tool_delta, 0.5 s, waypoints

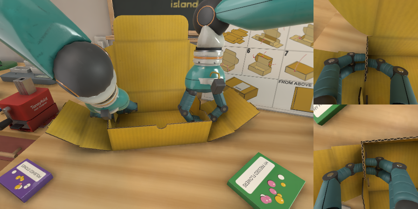R 110 246 303, 1 98 -18, -100 -1 -9, 0, tips 0 -9 128, 12 5 129, -12 5 131. L -113 245 353, -7 75 66, 99 1 10, 0, tips 0 8 128, 12 -7 130, -12 -7 130. Base. Head 0 32. Camera 268, 0 53 85, 100 0 0

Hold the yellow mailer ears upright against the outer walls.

R500499506501499500500t500515491i500488494m500483483 L491500503500522500500t500486490i500511493m500511493 B500500500
